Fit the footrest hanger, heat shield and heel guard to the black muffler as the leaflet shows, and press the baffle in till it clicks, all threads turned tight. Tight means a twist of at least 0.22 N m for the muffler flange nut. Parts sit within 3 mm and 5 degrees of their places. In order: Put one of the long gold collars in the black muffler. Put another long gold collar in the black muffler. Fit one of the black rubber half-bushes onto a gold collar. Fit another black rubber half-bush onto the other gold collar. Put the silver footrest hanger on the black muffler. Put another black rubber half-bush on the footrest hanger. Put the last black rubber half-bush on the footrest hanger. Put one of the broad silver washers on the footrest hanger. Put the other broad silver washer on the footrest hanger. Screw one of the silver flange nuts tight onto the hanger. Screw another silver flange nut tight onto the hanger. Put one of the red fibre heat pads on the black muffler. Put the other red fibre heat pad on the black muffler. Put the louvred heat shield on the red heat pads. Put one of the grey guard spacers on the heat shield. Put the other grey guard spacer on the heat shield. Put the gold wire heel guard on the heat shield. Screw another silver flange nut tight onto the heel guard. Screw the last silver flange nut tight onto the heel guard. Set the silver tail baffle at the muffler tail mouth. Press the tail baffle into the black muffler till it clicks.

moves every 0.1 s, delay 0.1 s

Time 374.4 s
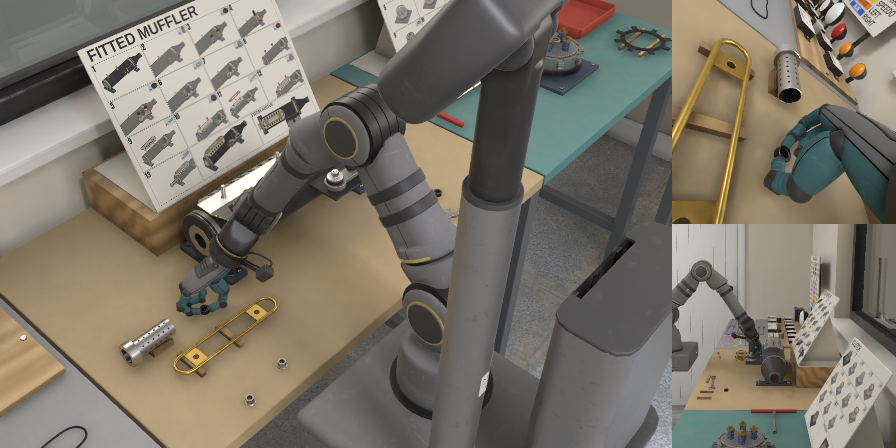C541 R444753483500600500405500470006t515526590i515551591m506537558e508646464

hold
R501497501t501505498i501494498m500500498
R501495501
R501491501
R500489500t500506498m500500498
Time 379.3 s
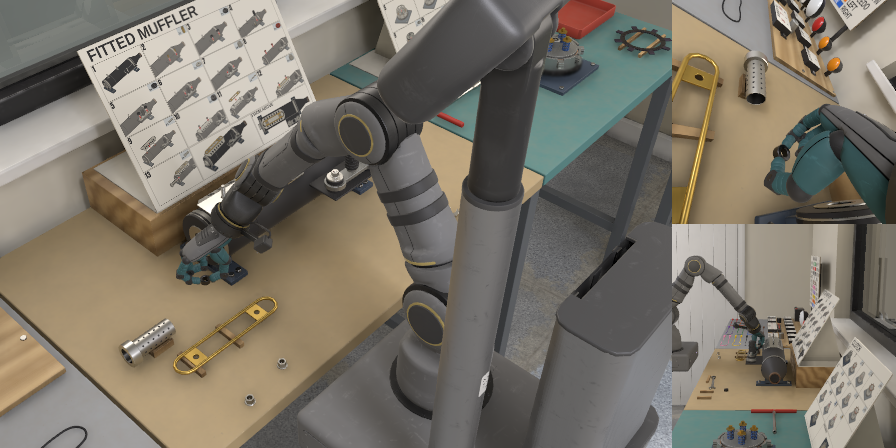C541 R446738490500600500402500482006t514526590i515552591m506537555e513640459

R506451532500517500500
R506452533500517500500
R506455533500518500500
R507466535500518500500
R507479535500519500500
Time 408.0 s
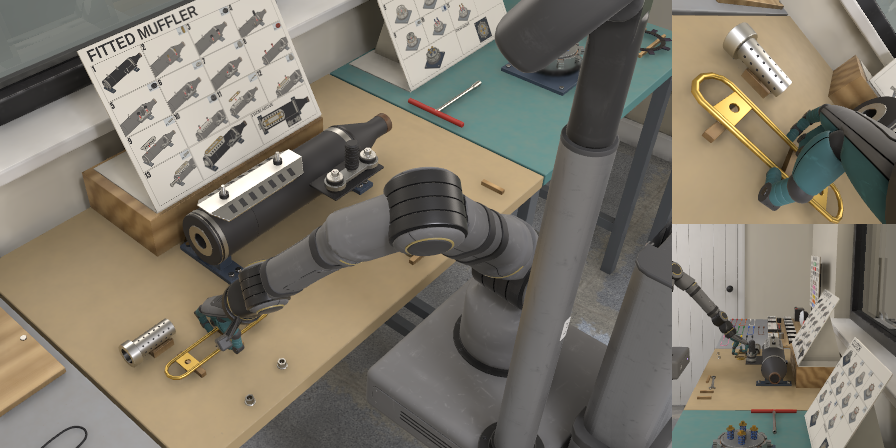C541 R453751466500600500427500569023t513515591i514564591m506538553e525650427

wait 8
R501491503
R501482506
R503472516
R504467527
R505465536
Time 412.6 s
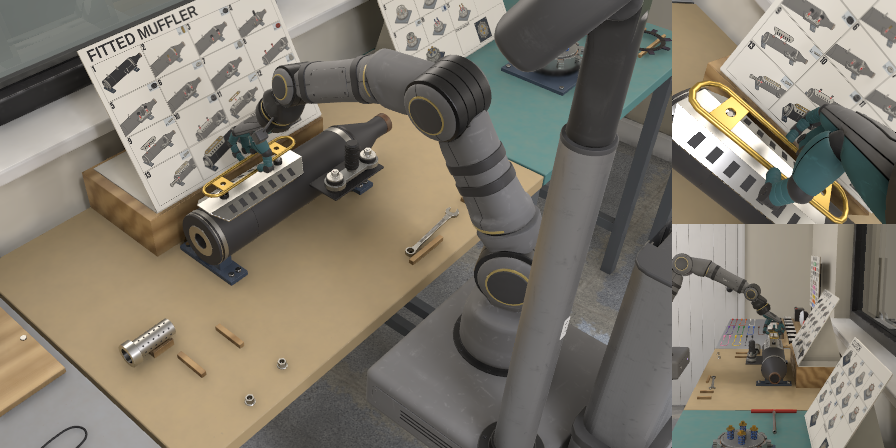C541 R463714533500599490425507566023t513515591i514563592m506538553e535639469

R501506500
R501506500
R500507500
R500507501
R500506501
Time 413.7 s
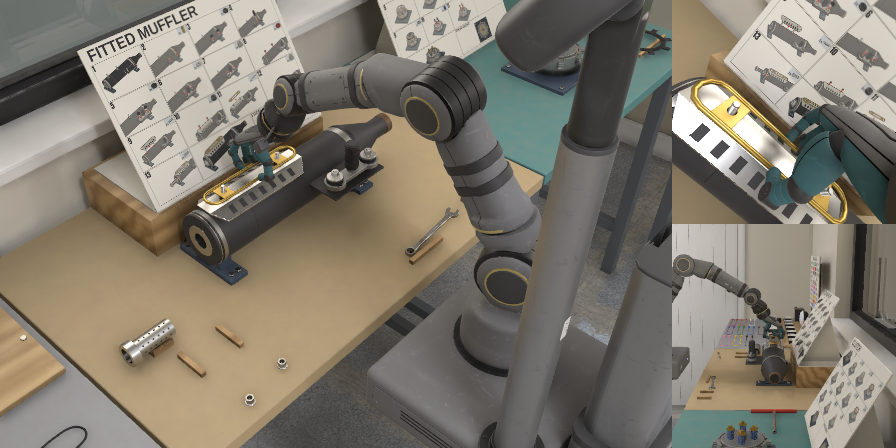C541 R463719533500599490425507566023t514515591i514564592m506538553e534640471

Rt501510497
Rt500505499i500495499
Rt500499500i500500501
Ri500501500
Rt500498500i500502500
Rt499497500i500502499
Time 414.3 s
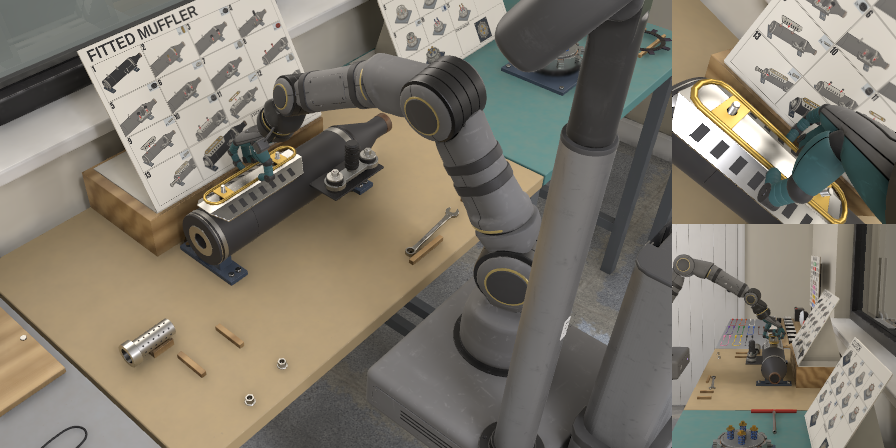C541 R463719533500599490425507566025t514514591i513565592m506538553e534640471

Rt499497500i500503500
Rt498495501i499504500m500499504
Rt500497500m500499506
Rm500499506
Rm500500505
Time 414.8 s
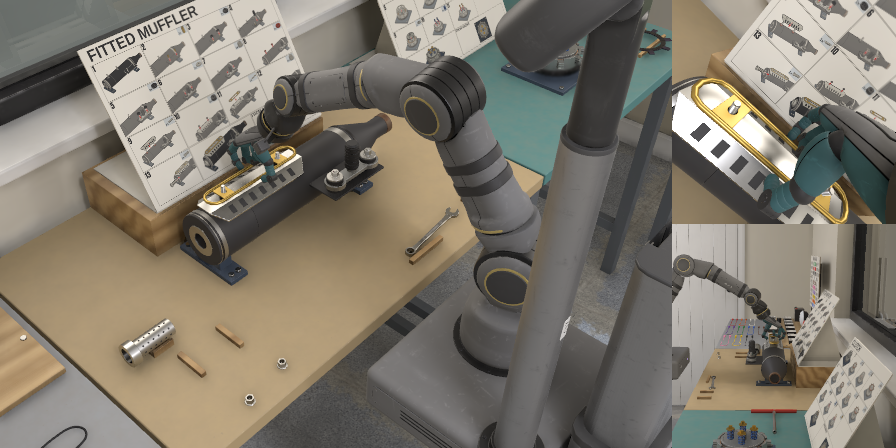C541 R463719533500599490425507566032t512509591i513570592m506537557e534640471

Rm500500504
Rt500501500
R500491498500501500500i501499500
R499477494500502500500t500505499i501495499m500500499
R499471480501505500500t501505500m499500500
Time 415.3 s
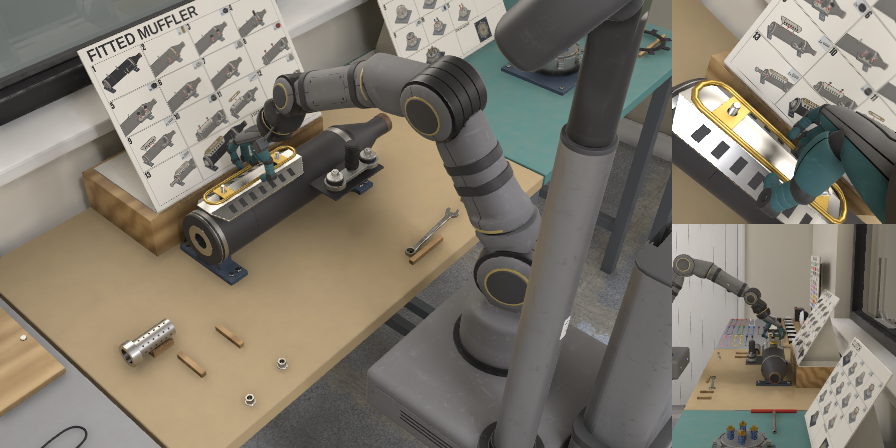C541 R463718533500599490426507566031t513510591i513569592m506537562e534639470

R499477462501508499500t500506500i500495500
R502492448502511499500t500504500i500495500m500500501
R507507443502512499500t500502500i500495500
R511519443502511499500t501501500i501496500
R513525445502511499500e516494478
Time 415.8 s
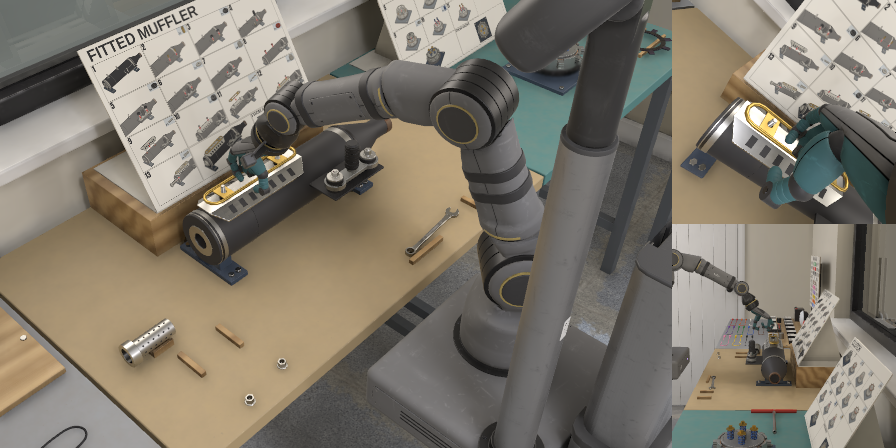C541 R464713514500600492436506576020t513517591i514561591m505537562e541634459

R514528446502511500500t500502500
R514529446502511500500t500499500
R514529445502510500500t500502499i500496499m500500499
R514529446502510499500t500502500i499499500m499500500
R514528446502511499500t500503499i500497499m500500499
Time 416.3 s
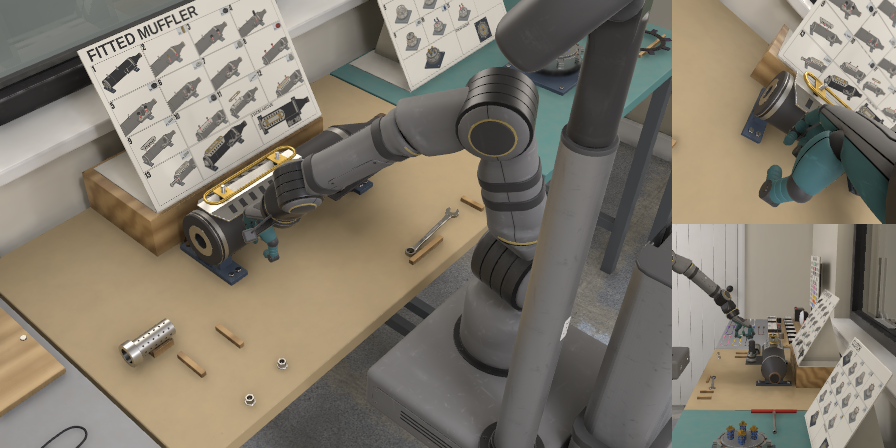C541 R470726489499600496449503586017t514518590i514558591m505537562e547632451

R514528446501511499500t500501500i500502500m500500501
R514528447501511500500
R515529447501511500500i500502501
R514526452502510499500e491512465
R512522459501508499500e493513468
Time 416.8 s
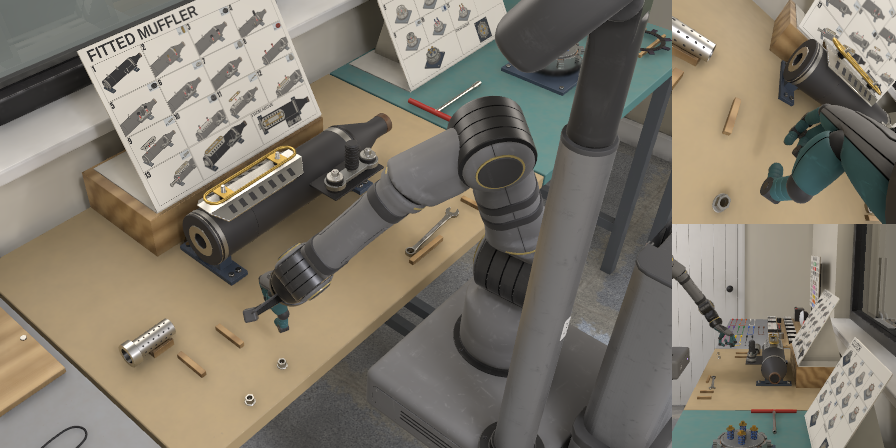C541 R476739464499600499464501593016t514520590i514559591m505537563e544635439

R508515472501505499500e495509478
R504508486500503500500e497505490
Re499501497
hold
hold
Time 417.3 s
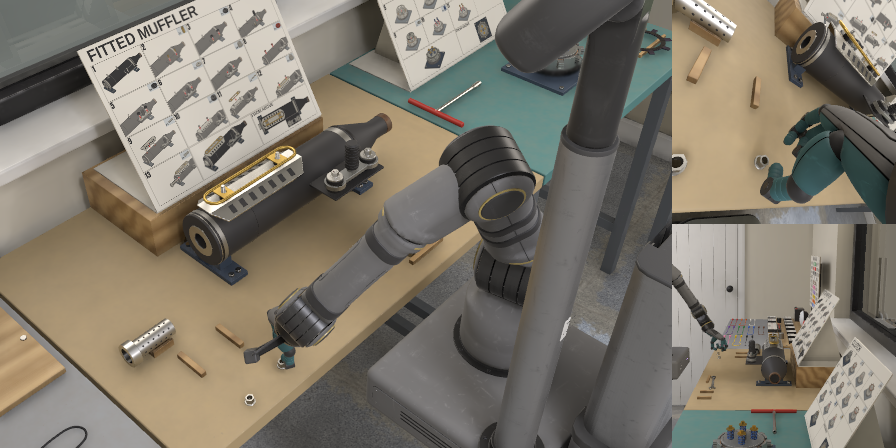C541 R479744454500600500471499596016t514520590i514560592m505537563e542639430

hold
hold
R500499502
hold
hold
R500500502
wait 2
R500501501
R500509501
R500519501
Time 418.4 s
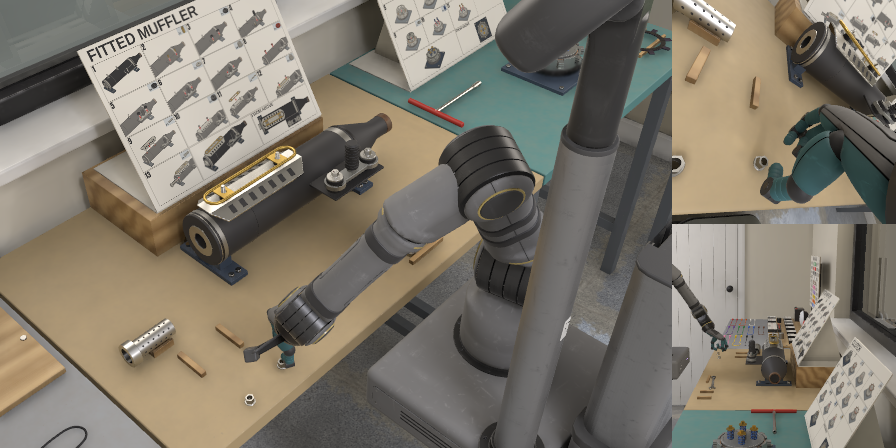C541 R479744455500600500471500596016t514520590i514560592m505537563e541639430

R500523501
R500521501
R500513501
hold
R500501501
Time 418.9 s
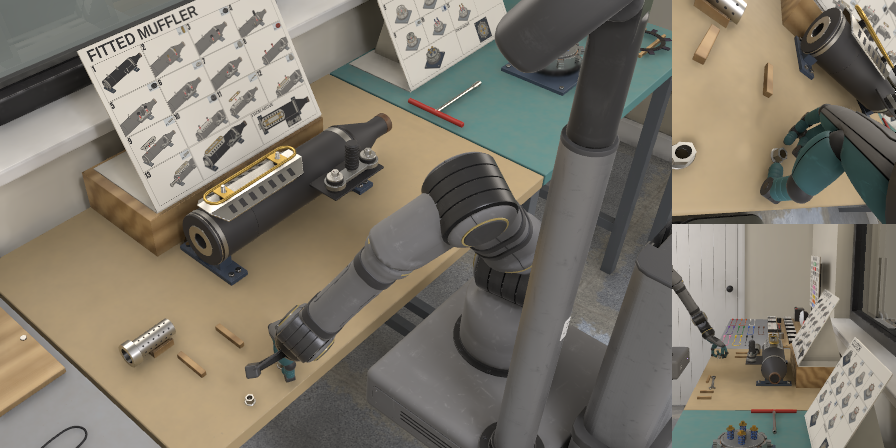C541 R479753455500600500471500596016t514520590i514560592m505537563e537643425

Rt501502500i500497500
Rt501505500i500495500
Ri500495500
Ri500495500
Ri501495500
Rt500501500i501495500
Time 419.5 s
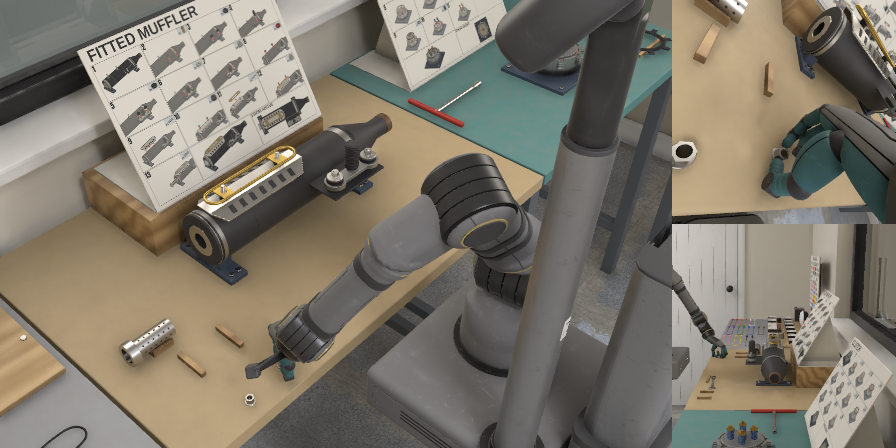C541 R479753455500600500471500596009t515524590i515554592m505537563e536644424

Rt500502500i501495500
Rt500503500i500495500
Rt499500500i500499500
Rt500501499i500497498m500500499
Rt500503498i501496497m500500497
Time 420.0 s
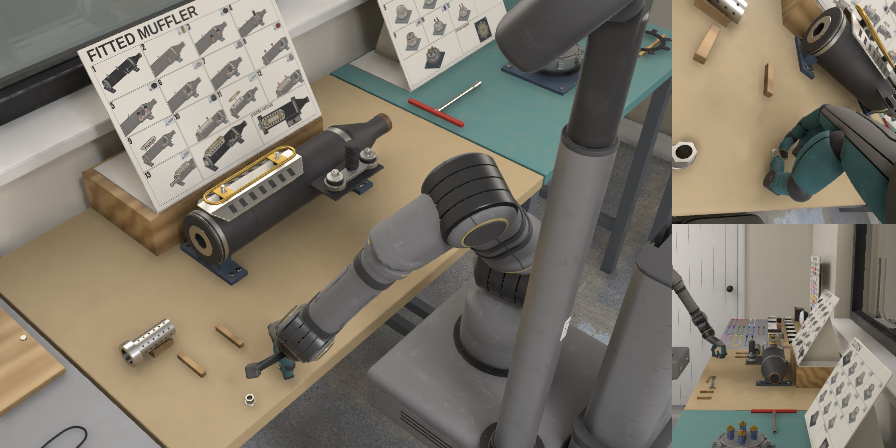C541 R479753455500600500471500596005t515525591i515550593m505537563e537643424

hold
Rt501504499i501496499m500500497
Rm500500497
hold
Rm500500497
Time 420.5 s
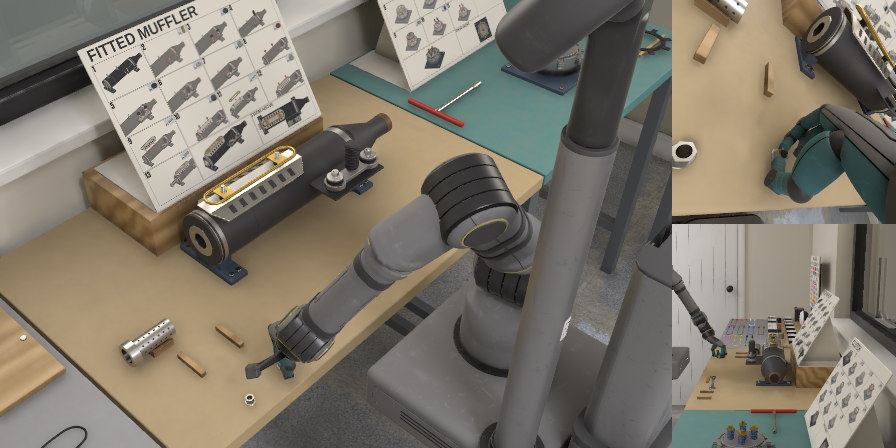C541 R479753455500600500471500596003t515526590i516547591m505537559e536643424

R500499501t500504499i500497499
R500490503
R498479508500499500500m500500498
R495467521500497500500
R491460535500495500500
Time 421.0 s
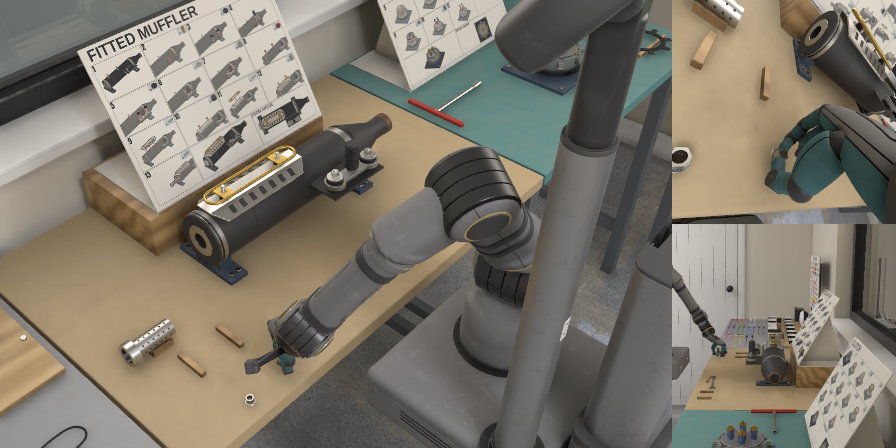C541 R478749456500600500470500595003t514527590i515547592m505537556e538642427

R489456544500494500500
R488455547500493500500
R488455548500493500500
R488455549500493500500
R489458551500492500500
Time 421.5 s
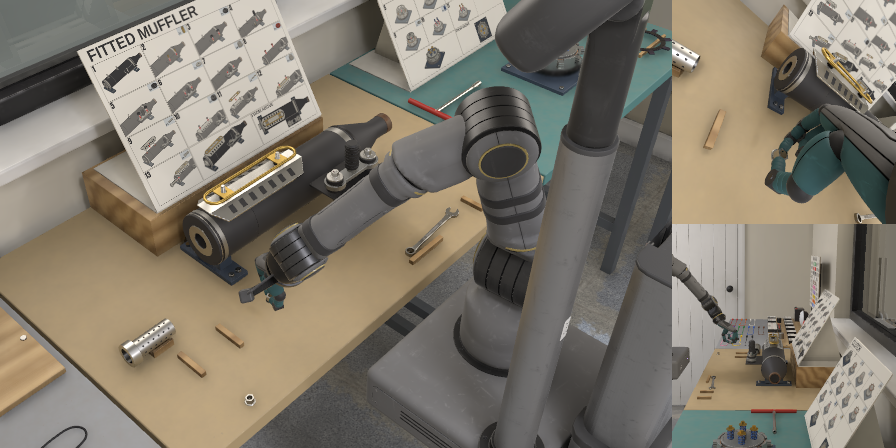C541 R474730473500600500461500592003t514527590i515547592m505537554e547633444

R491463554500492500500
R494471559501491500500
R497479562501490500500
R500487565500489500500
R502493567500488500500
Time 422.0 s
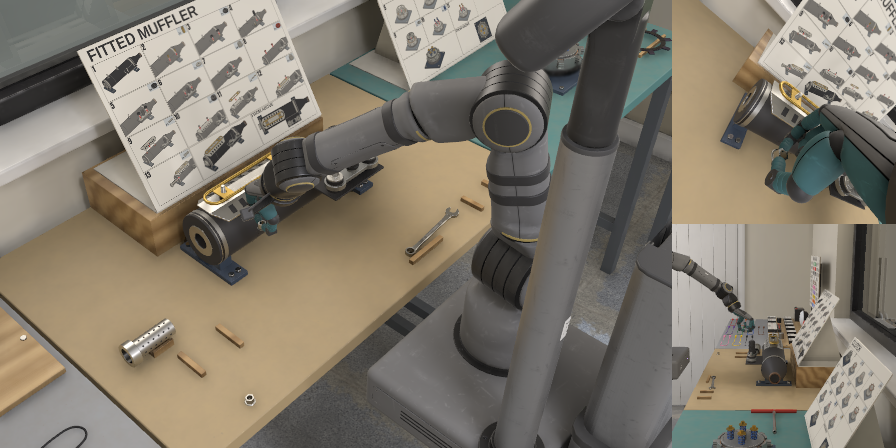C541 R470715498500600500449501586003t514527590i515547592m505537554e551631454

R504497568501488501500
R505499568501488501500
R505500567501488501500
R505501565501488500500
R505501556501489500500
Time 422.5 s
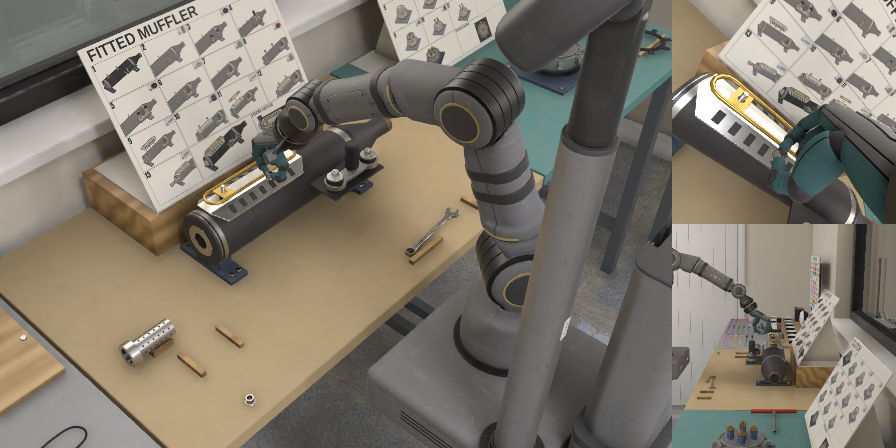C541 R472713528500600499435501576003t514527590i515548592m505537554e542634460

R504500544500491501500
R502500526
hold
hold
hold
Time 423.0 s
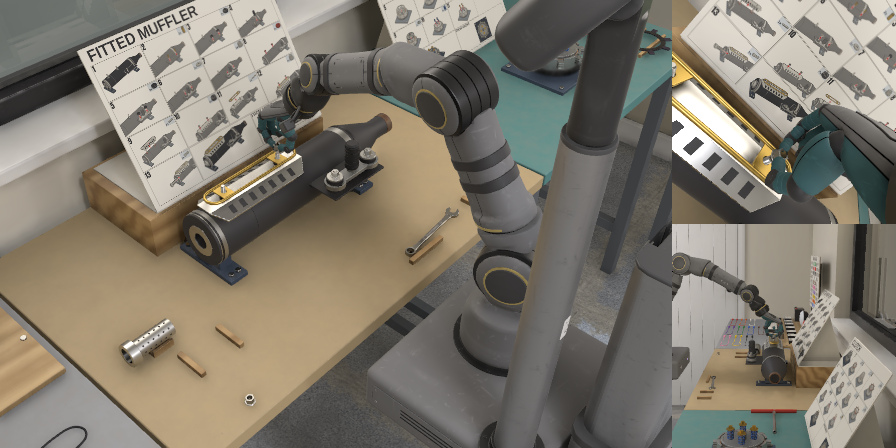C541 R474713546500600500427500568003t514527590i515548592m505537554e537638471

hold
hold
Rt502504498m500501500
hold
R500500499
hold
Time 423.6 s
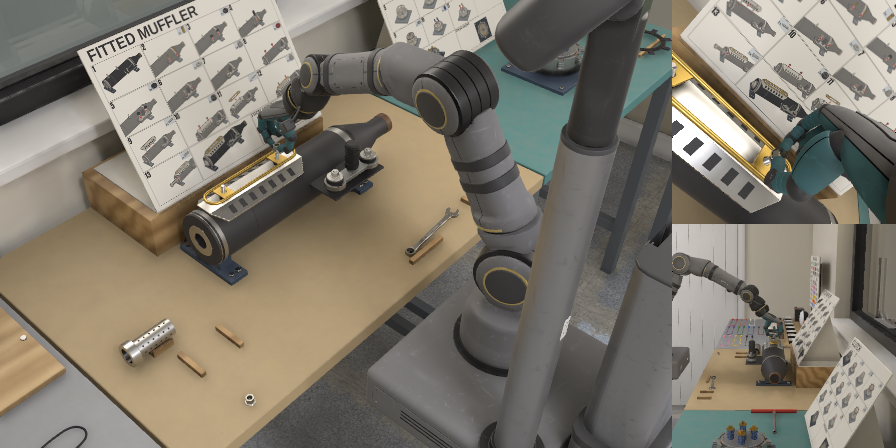C541 R474713546500600500427500568003t515527590i515548592m505537554e538638471

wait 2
R501500501
R501501501
R501502501
R500504501
R500506501
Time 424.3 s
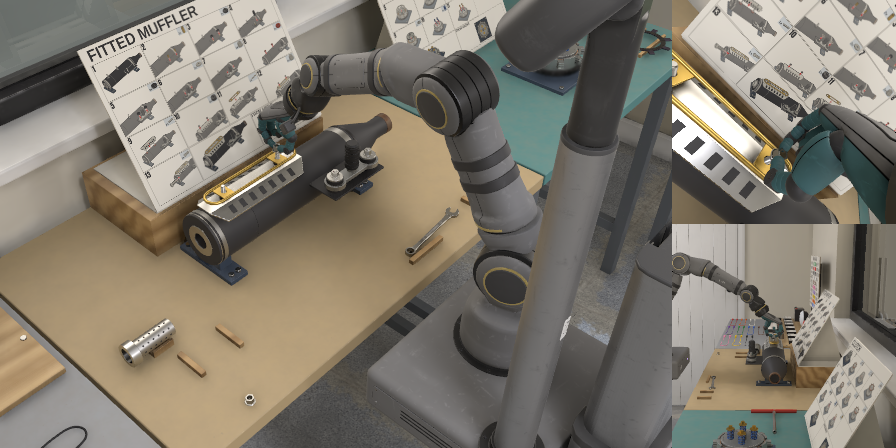C541 R474713546500600500427500568003t515527590i515548592m505538554e538638471

R500507501
R501506500
R501506500
hold
R500502501
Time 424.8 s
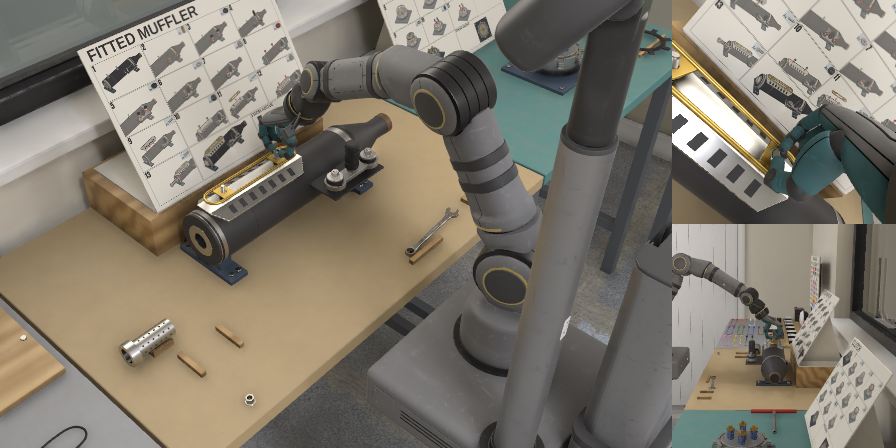C541 R474716546500600500427500568003t515527590i515548592m505538554e537638472

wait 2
R501502500t500502499i501498499
R501502499t500501500i500499500
Rt500499500i500501500
R502502500t500498500i499502500
R504502507t500497500i500502500
R506501514t500496501i500503501
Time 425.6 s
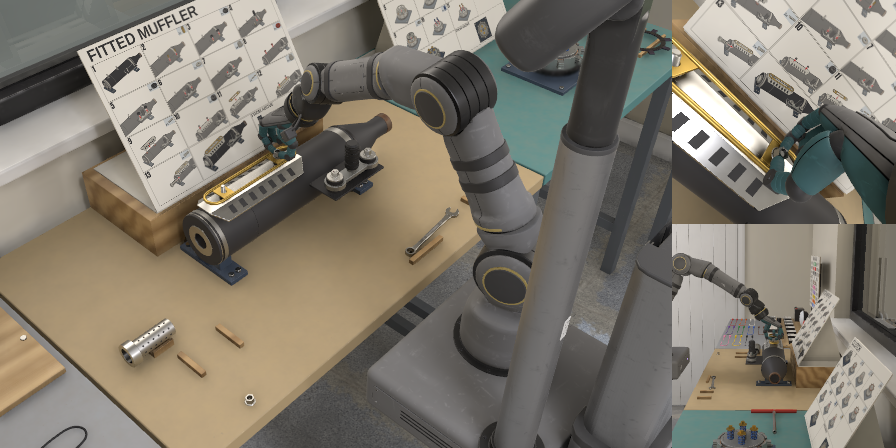C541 R474717545500600500427500568005t516526590i515549590m505538554e537638472

R503501510t500499500i499503501
R496500501t500501500i499504501m500499502
R490500493m500499504
R487499491m500500505
R484500490t501501500m500500504
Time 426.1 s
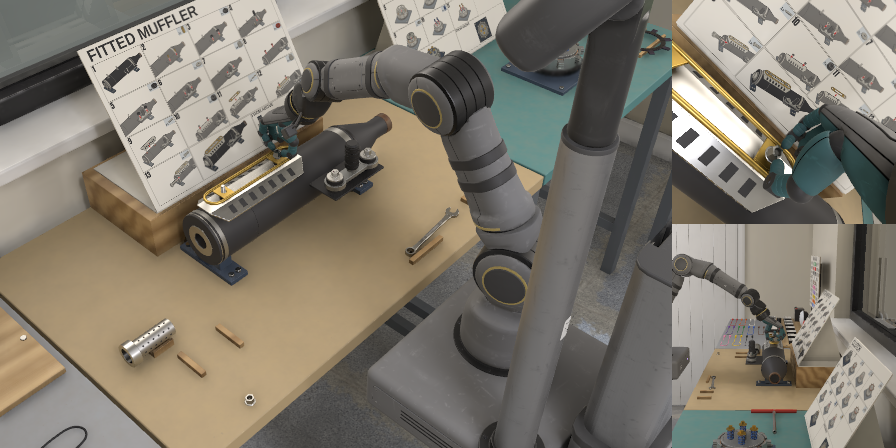C541 R474717547500600500427500568008t513524591i515553592m505537557e536639473

R483501489
R491501486t506503499
R502502486t508504498
R513500494t502502499m500500501
R515499502
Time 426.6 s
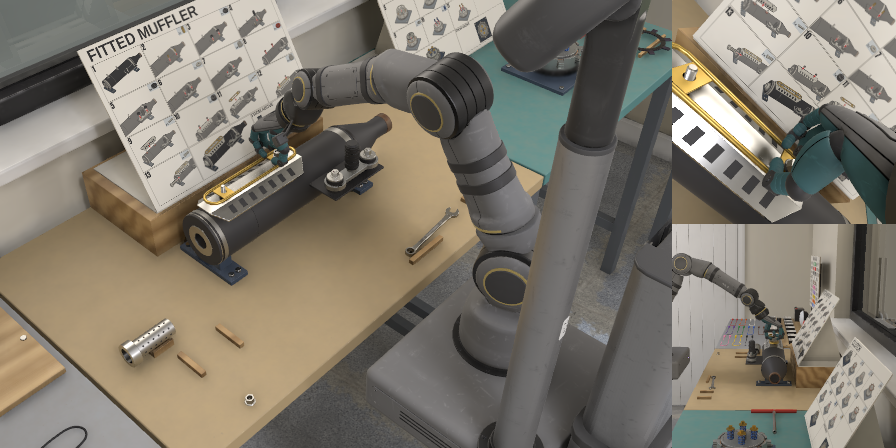C541 R471717542500600500427500568007t516525590i515554592m505537560e536638470

R513500508t499500500m500500501
R514500510t499499500m500500501
R517500512
R517501513i500497499
R504502513i500495498
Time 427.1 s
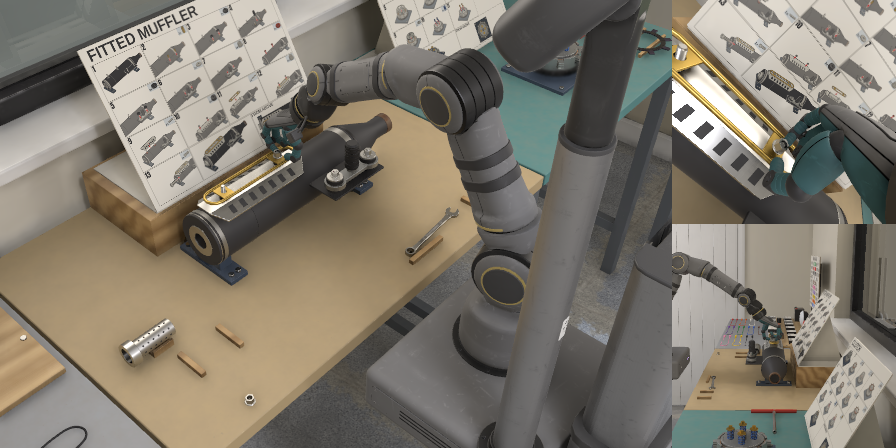C541 R477717545500600500427500568009t515525590i514556592m505537562e539637471

R490500515i500498499
R485500509m500500501
R486500499
R488499492
R488499490
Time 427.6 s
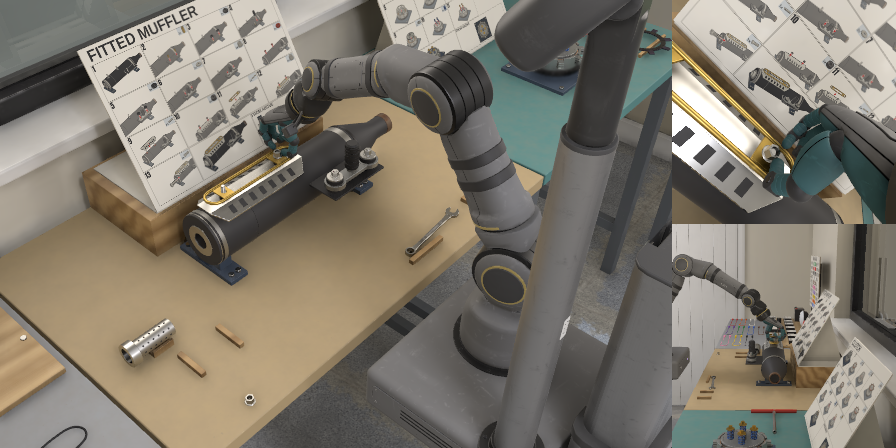C541 R474717548500600500427500568008t513524590i515553591m505536562e536639474

R485500488t502501500
R485500487t505501500i500500501
R492501484t508502499
R501502482t511504498
R508502492t510505497
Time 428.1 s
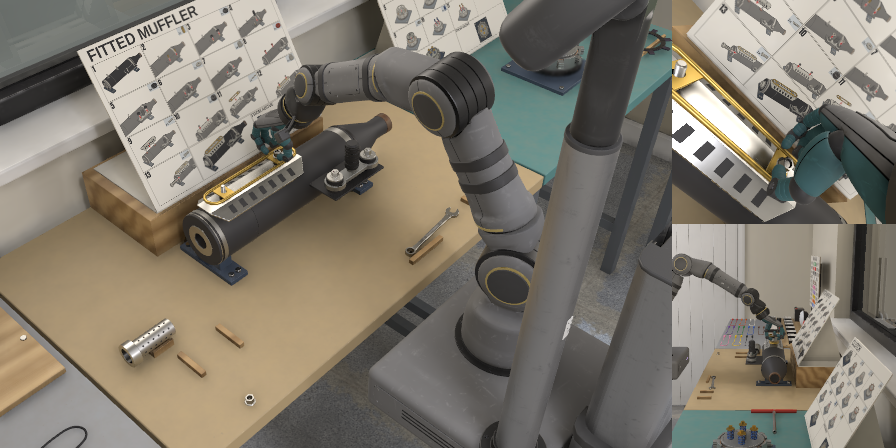C541 R471717543499600500426500568009t512523591i515554592m505536562e536639472

R514499503t502501499
R514499509t499500500
R514500509t497499501
R517500511i500499499
R517501511
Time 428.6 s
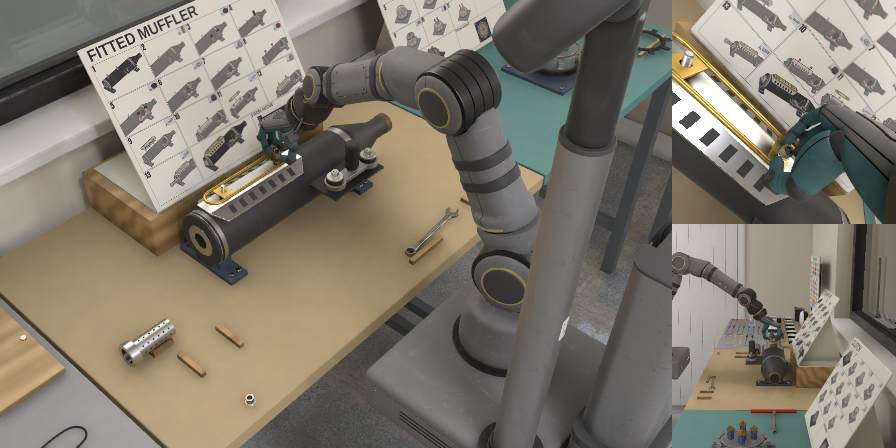C541 R475717544499600500426499568009t515526590i515557593m505536562e539637471

R505502513i500495498
R490500515i500498499e485509507
R484500509e484508504
R485500499
R488499492i500501501
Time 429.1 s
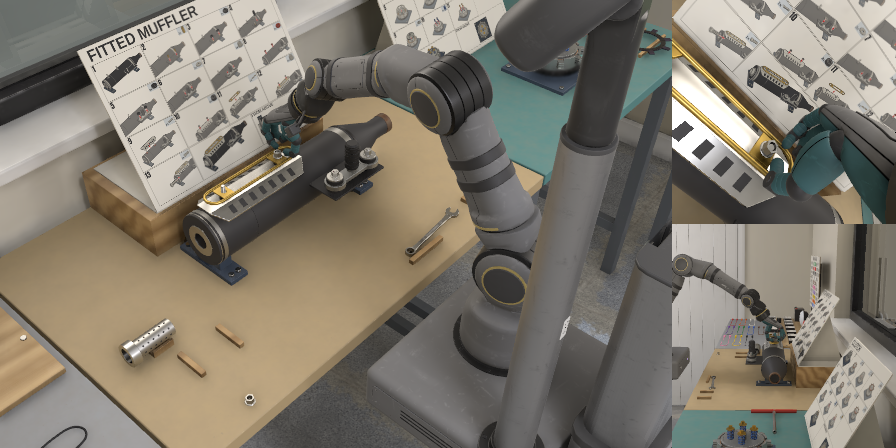C541 R475717549500600500427500568007t515525591i515553591m505536562e536639473

R488499490
R486500488
R485500487t506501500
R492501484t509502499
R501502483t511504498
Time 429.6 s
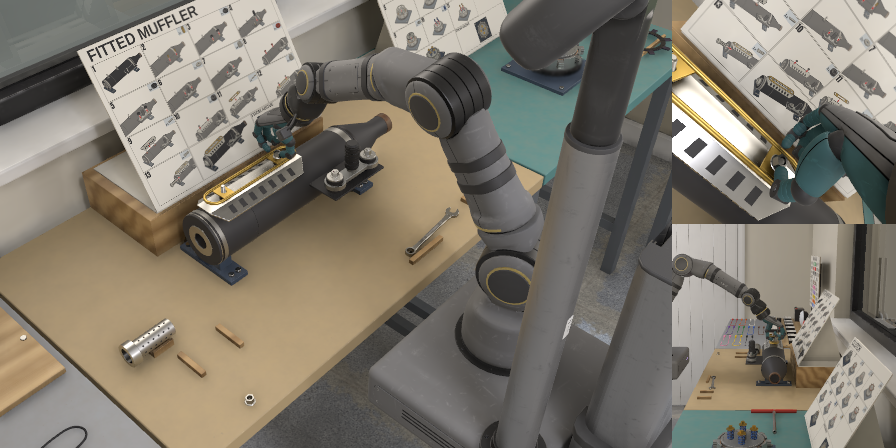C541 R472717545500600500427500568012t508521593i515554592m505537562e535639472

R511502493t506504497
R514500503t500501499
R514499509t498500500
R514500510
R517500510i500499499
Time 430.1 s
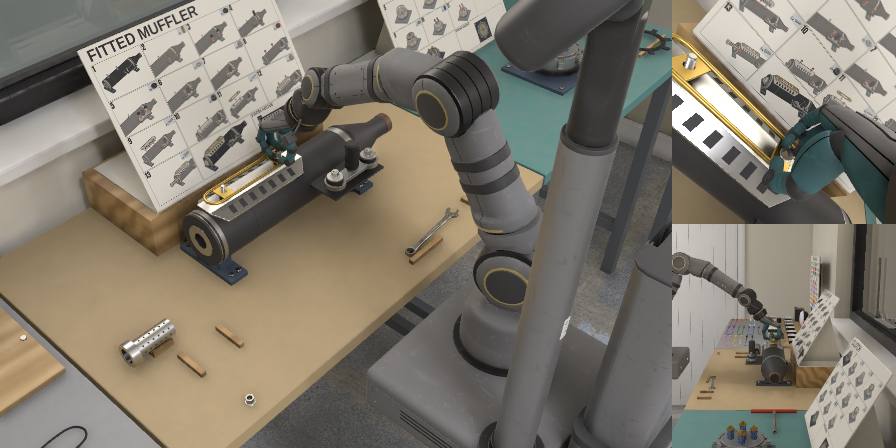C541 R474717543499600500426500568008t516526590i515556593m505537562e538638470

R516500511i499496498
R504501513i500495498
R489500515
R484500509i500500501
R486500499
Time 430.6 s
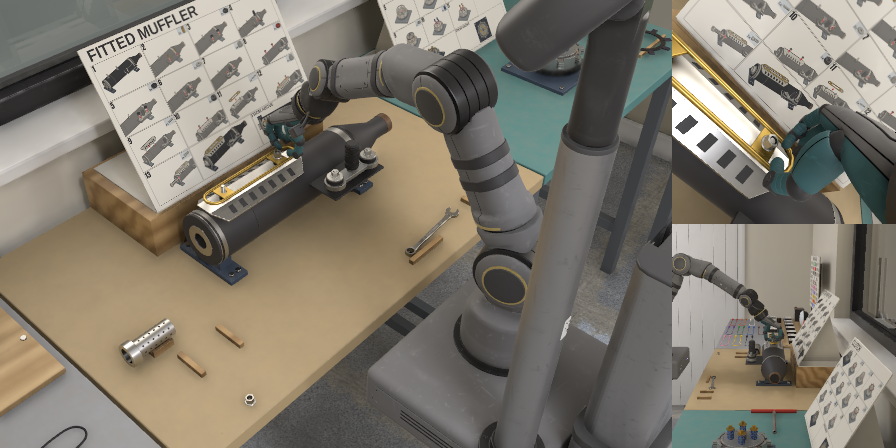C541 R476717549500600500427500568007t515525590i515553591m505536562e538638473

R489499492
R488500489t501500500
R485500488
R483500487t507501500
R485501489
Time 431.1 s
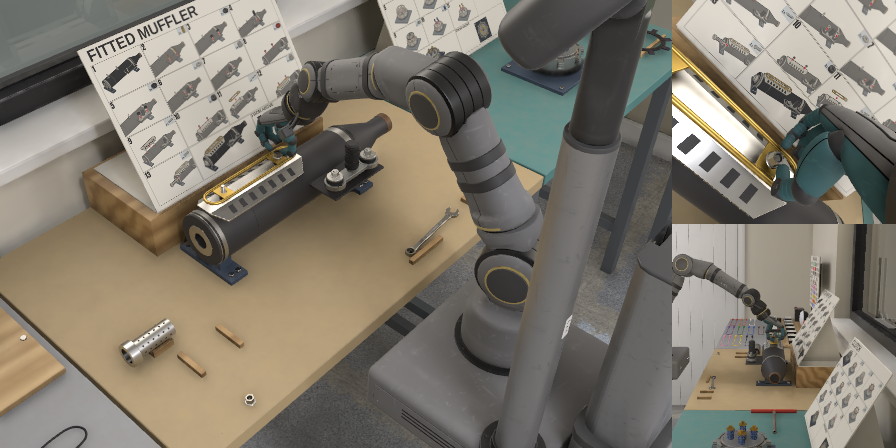C541 R473717547500600500427500568009t505524591i515554592m505537562e535639472

Rt512503498
R490502495t514505497
Rt512506495
Rt502501499
Rt498499501
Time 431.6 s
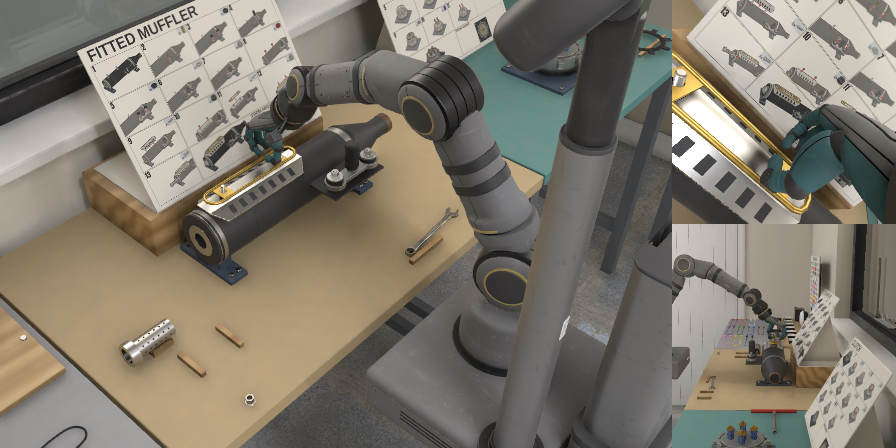C541 R468717544500600500426500568007t519526589i515554592m505537562e533640471

Rt496499502
R502500501t497499501
hold
hold
hold
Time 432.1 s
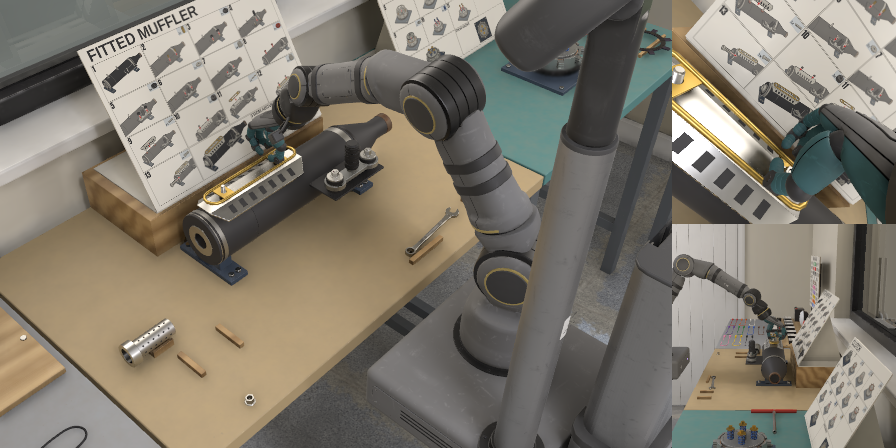C541 R469717544500600500427500568008t515525591i515554592m505537562e534640471

hold
R507499494
R514499489
R516499493
R514500503
R513500509
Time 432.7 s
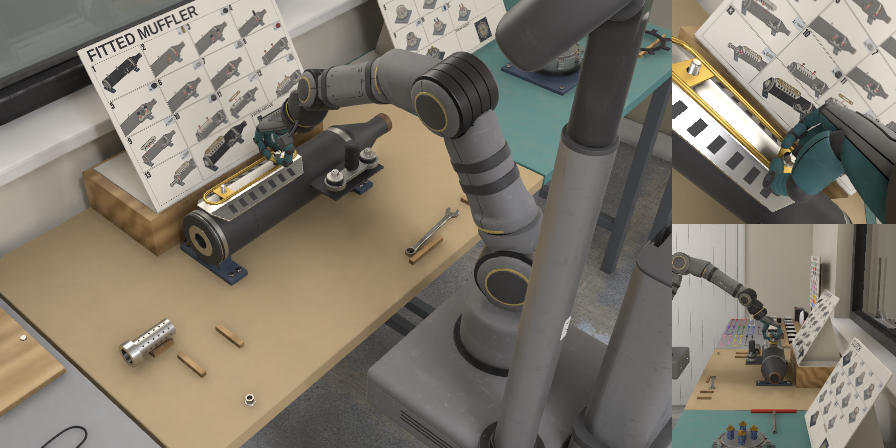C541 R473717542499600500427499568008t515525591i515554592m505537562e537638470

R515500511500500499500
R519500513
R516500511i500495498
R502501512i500495498
R489500515i500499499
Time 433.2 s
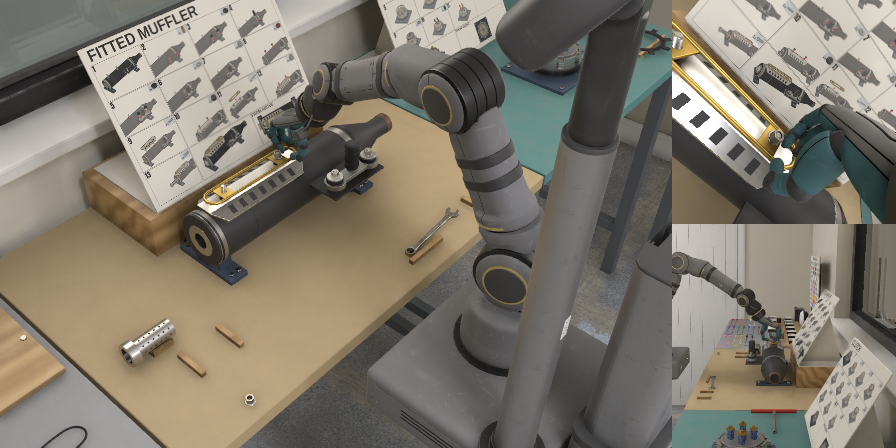C541 R479717546500600500426500568008t515525591i515554592m505536562e539637471

R484501509
R486500500
R488499492
R488499490
R486500488
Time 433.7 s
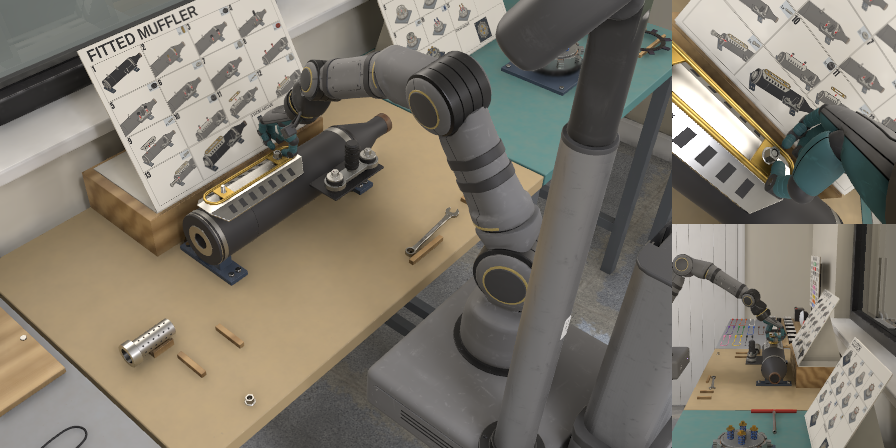C541 R474717548501600500427500568009t511524591i515554591m505537562e536639473

R485500487t506502499
R492501484t509503498
R502501485t509505497
R513500494t503503498
R515499503t499501500
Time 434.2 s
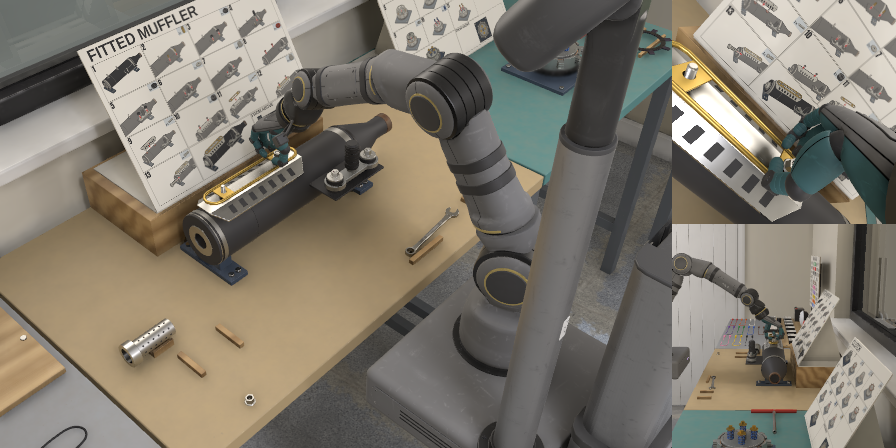C541 R472717542500600500426500568007t517525590i515554591m505537562e536638470

R514500509t498499501
R514500509
R517500511i500499500
R516501511
R503501513i500496500
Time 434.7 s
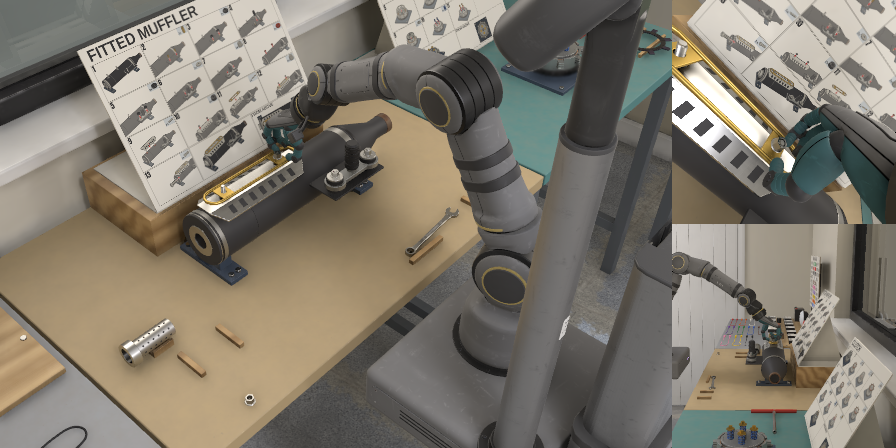C541 R478717545500600500426500568009t515525591i515556592m505537562e539637471

R490500515
R484500509i500499500
R486500499i500501500
R488500492i500501500
R488500490
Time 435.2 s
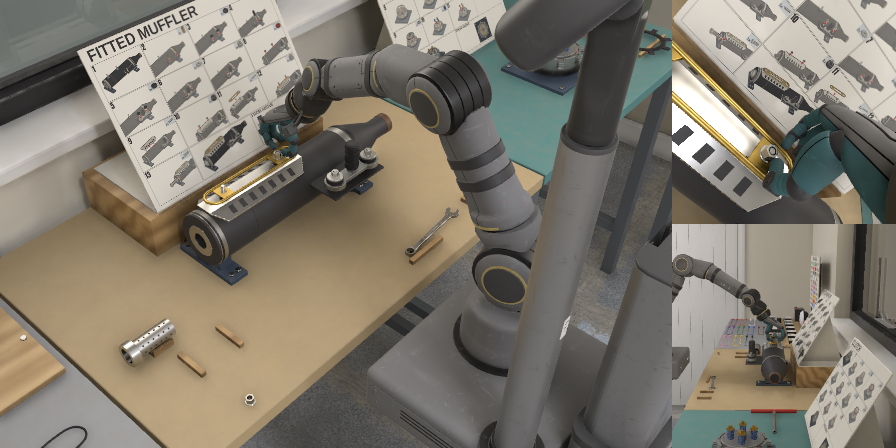C541 R474717548501600500426500568008t514525591i515554592m505537562e536639474

R486500489t502501500
R485500487
R493501484t508502499
R502502483t510504498
R511501493t506503498
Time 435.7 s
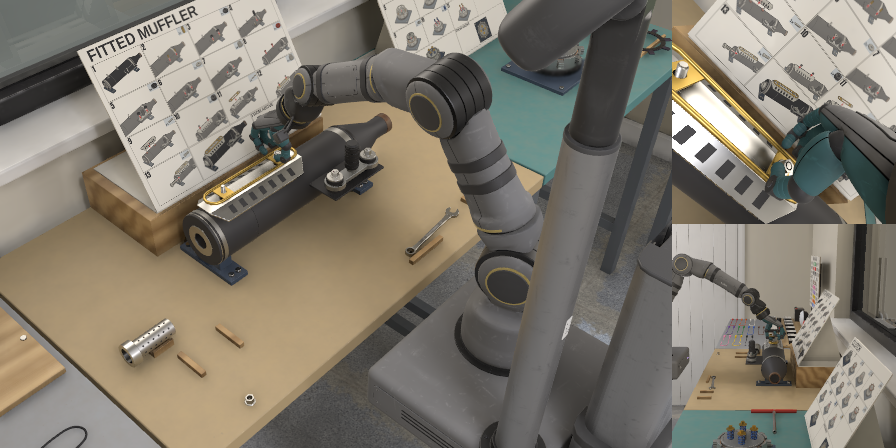C541 R471717543500600500426500568009t514524591i515554592m505537562e535639471

R514500502t501501500
R513500509t499500500
R514500510
R517500510t498499500
R516501511i500497499
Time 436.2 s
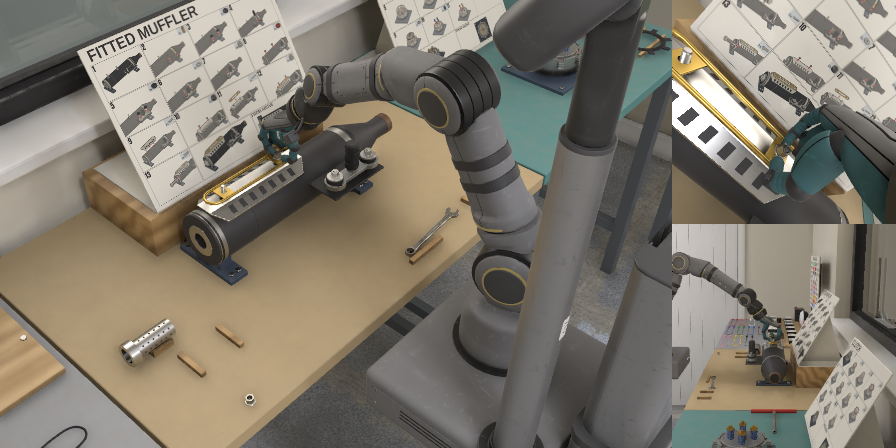C541 R476717544500600500426500568009t516526590i515557592m505537562e538637471

R504501513i500496499
R490500515e486509508
R484500509
R486500499i500501500
R488499492i500501500
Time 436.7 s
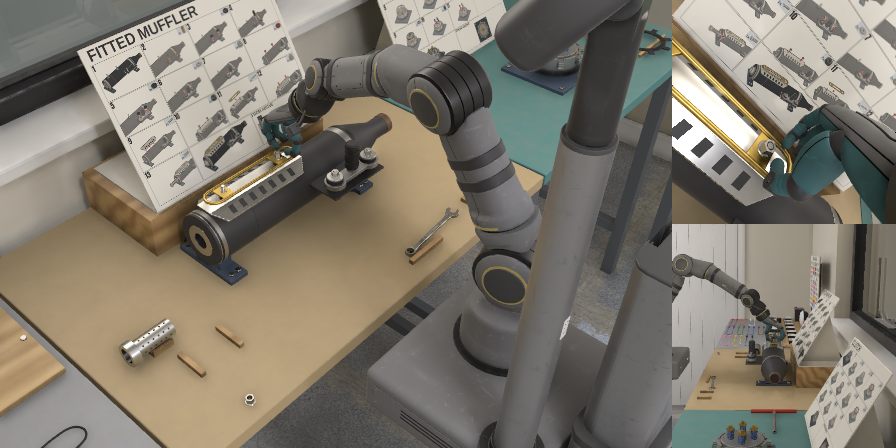C541 R475717549500600500426500568008t514525590i515553591m505536562e536639473

R488500490
R486500489
R485500488t505501500
R493501484
R502502483t510503498
